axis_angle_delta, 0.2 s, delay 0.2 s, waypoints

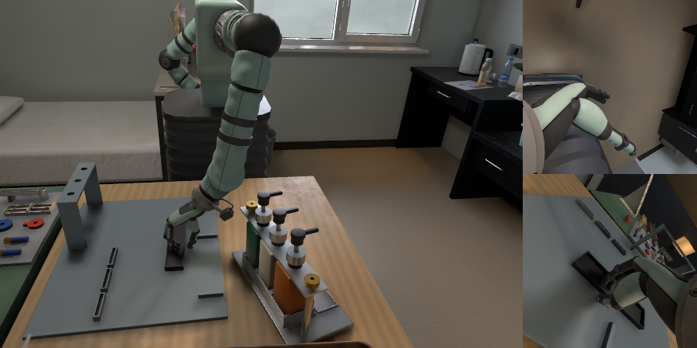R -140 -601 904, 0 0 -100, -100 2 0, 16, tips 13 25 105, 20 53 105, 5 53 105. L 145 240 811, 82 -57 -10, -7 -27 96, 81, tips 13 10 103, 18 -89 104, 3 -90 105. Base. Camera -93 -1306 1469, 16 87 -47, 99 -16 4

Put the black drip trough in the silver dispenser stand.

right rotation: 0.53 -0.55 -0.65 0.7; gripper: 0.9; thumb: 0.0 0.5 0.0; index: 0.0 -0.4 0.0; middle: 0.0 -0.4 0.0
left position: 0.0 0.0 0.0; rotation: -0.23 0.19 -0.95 0.3
base: -0.1 0.0 0.0
